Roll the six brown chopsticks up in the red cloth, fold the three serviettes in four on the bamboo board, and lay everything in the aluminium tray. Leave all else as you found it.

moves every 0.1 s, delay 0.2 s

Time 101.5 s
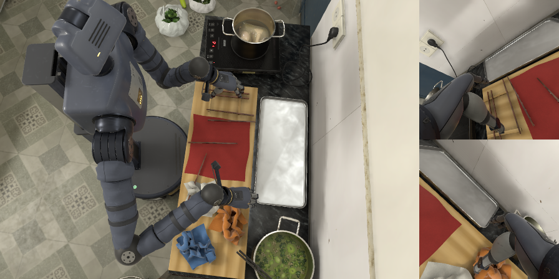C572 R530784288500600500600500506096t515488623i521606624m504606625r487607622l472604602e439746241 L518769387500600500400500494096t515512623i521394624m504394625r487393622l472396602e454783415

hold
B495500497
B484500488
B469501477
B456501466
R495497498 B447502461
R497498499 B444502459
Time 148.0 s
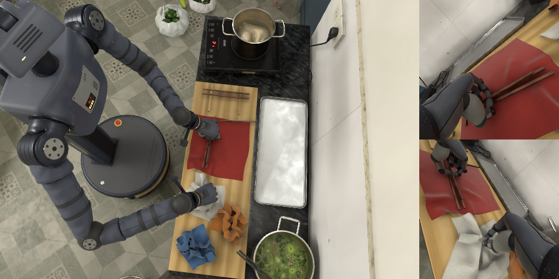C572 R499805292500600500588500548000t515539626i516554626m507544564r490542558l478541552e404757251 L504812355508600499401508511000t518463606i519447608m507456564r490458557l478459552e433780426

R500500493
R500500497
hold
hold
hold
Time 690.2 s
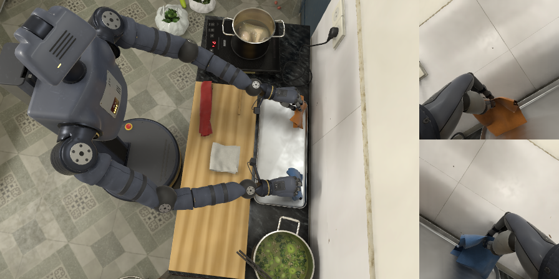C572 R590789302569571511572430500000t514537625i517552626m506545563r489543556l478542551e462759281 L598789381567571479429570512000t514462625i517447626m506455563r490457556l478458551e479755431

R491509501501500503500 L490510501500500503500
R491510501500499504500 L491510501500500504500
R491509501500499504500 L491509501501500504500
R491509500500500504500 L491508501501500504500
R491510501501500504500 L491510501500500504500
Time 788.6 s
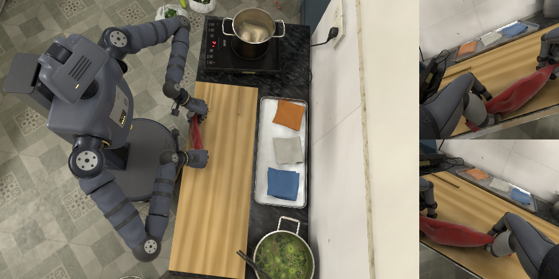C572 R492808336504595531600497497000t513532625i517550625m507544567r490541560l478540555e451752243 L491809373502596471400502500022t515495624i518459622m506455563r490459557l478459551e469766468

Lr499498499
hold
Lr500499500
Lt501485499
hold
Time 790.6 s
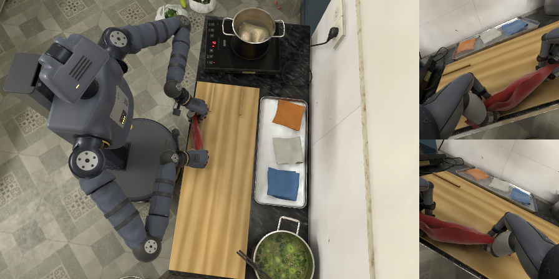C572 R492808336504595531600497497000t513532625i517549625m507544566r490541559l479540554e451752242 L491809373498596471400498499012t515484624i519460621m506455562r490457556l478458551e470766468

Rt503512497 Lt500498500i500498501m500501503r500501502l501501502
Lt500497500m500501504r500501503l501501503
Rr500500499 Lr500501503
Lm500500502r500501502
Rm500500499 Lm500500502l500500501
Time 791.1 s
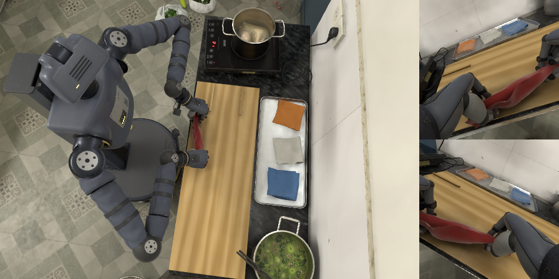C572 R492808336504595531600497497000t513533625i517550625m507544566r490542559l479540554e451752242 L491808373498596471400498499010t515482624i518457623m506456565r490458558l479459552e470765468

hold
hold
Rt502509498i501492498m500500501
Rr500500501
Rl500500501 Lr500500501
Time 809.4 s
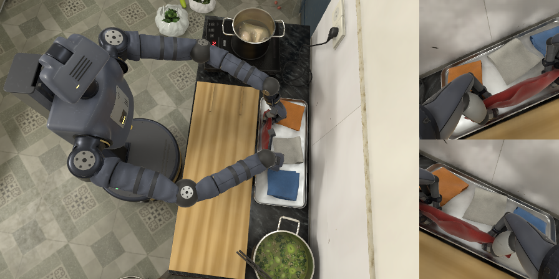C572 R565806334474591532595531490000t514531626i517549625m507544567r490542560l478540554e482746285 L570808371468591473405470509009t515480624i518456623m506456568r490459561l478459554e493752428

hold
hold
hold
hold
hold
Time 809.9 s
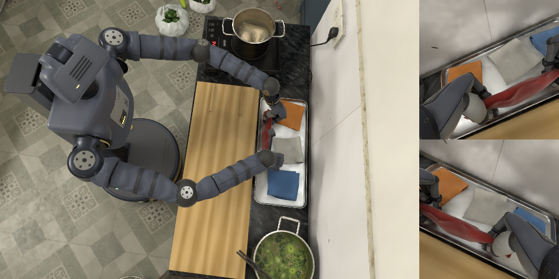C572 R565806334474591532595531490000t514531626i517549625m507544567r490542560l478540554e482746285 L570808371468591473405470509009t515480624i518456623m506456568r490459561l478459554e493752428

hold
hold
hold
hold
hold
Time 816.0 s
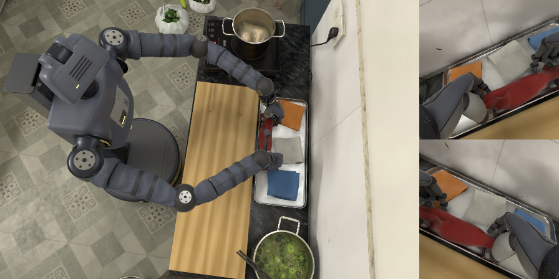C572 R565807334482593532597522490022t515521624i515573626m506543574r490540566l479539559e480747281 L569808371475593473403477509023t515479624i515427625m506456574r490459566l478461559e491754434

hold
hold
hold
hold
hold
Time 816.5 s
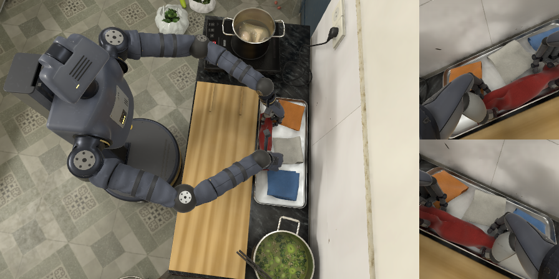C572 R565807334482593532597522491022t515521624i515572626m506543574r490540566l479539559e480747281 L569808371475593473403477509022t515479624i515428625m506456574r490460566l479461560e491754434

hold
hold
L500500500500500499500
R500499500499500499500 L500499500500500498500
R500497500499500497500 L500498501499500496500
R501496499499500494500 L501497500499500494500
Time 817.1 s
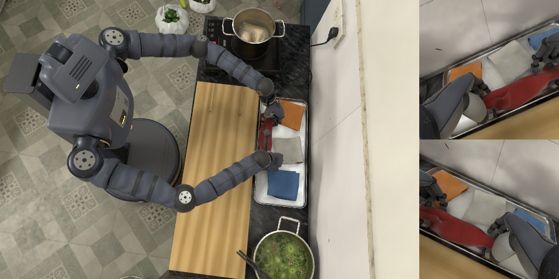C572 R565808334482593532597522490022t515521624i515572626m506543574r490540566l479539559e480747281 L569808371476593473403478509022t515479624i515428625m506456574r490460566l479461560e491754434

R502495499500500492500 L502497500499500493500e498499510
R502494500500500492500 L503497500499500492500
R502494500499500492500 L503496500499500491500
R502494500499500492500 L503497500499500491500
R502494500499500492500 L505496500499500492500
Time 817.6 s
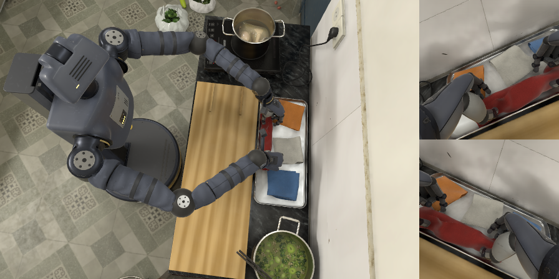C572 R567806333492595531599512490022t515521624i515572626m506543574r490540566l479539559e479746277 L570806371486595472401489510022t515479624i515428625m506456574r490460566l479461560e490754439

R503494499499501491500 L506496499499500492500
R503494499499500492500 L506496499499500492500
R503493500500500492500 L505492500499500492500
R503490500500500492500 L505488500499500493500
R503489500499500494500e499494496 L504487499499500494500
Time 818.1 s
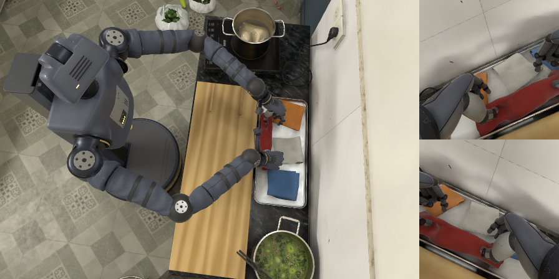C572 R569802333507595529599496490022t515521624i515572626m506543574r490540566l479539559e477745273 L574805371501595470401505510022t515479624i515428625m506456574r490460566l479461560e489755442

R502489499499500496500 L502488499500500496500
R499488497 L499488504500500498500
R495487494 L495486507
R491482490 L491481511e497490516
R488477487 L488477514e496486520
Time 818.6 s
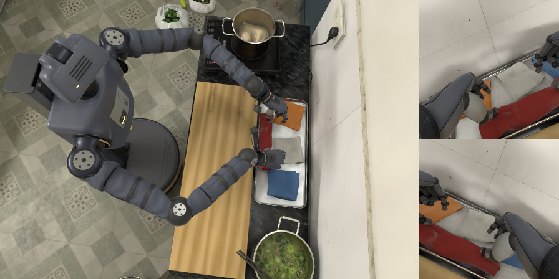C572 R570797333516595528599486490022t515521624i515572626m506543574r490540566l479539559e476743270 L575798371510595469401514510022t515479624i515428625m506456574r490460566l479461560e488754445

R485477485 L486477517e493490522
R482482486 L484480517e491492523
R479486486 L481485518500500501500
R476489486 L478488519
R474491486500500501500 L476490519500500501500
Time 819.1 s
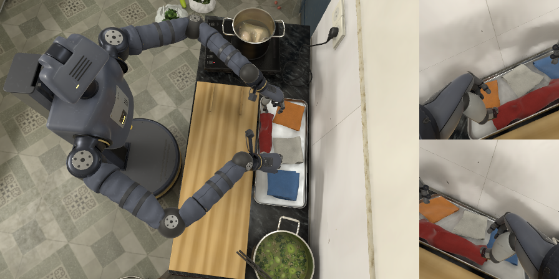C572 R563786326516595528599486490022t515521624i515572626m506543574r490540566l479539559e471738260 L569787379511595469401514510022t515479624i515428625m506456574r490460566l479461560e485749456

R473493486e482494479 L475492520500500502500
R472494486500500502500e481492479 L475494520
R472495486 L475495520e482496523
R472495486 L475495520500501502500e481492523
R473494487501499501500 L476493519
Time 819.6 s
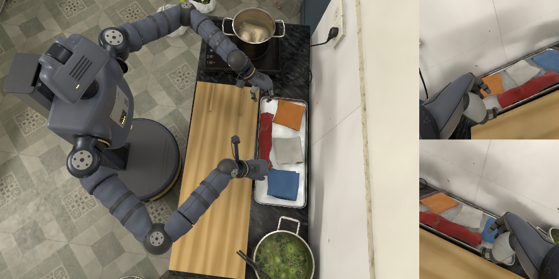C572 R549782318515595528599487489022t515521624i515572626m506543574r490540566l479539559e462735248 L556782390509595469401513509022t515479624i515428625m506456574r490460566l479461560e476747470

R478496489 L480496515
R485496492500500501500 L486497511
R492499496 L493498506500500501500
R498500499500500501500 L498499502
hold
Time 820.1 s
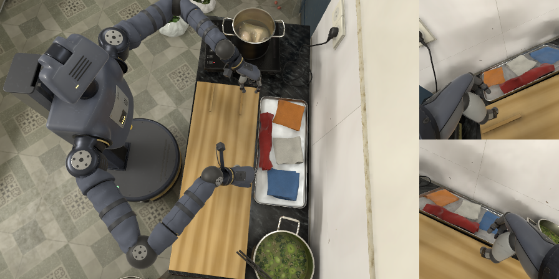C572 R536779312514595529599489490022t515521624i515572626m506543574r490540566l479539559e451733239 L545780399508595469401511510022t515479624i515428625m506456574r490460566l479461560e467744480

R500500500
hold
hold
hold
hold
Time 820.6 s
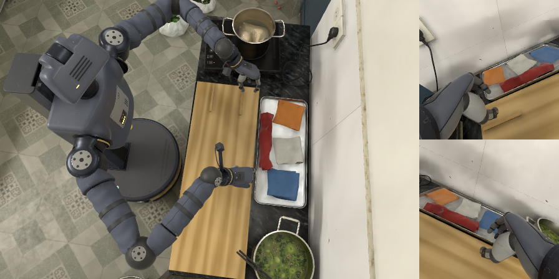C572 R535779312513595529599489490022t515521624i515572626m506543574r490540566l479539559e451733239 L544779399507595469401510510022t515479624i515428625m506456574r490460566l479461560e467744480

hold
hold
hold
hold
hold
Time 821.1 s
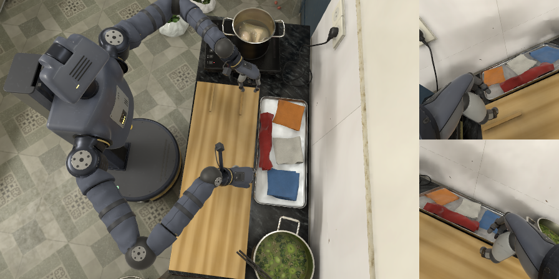C572 R536779312513595529599489490022t515521624i515572626m506543574r490540566l479539559e451733239 L544779399507595469401510510022t515479624i515428625m506456574r490460566l479461560e467744480

hold
hold
hold
hold
hold
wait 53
done
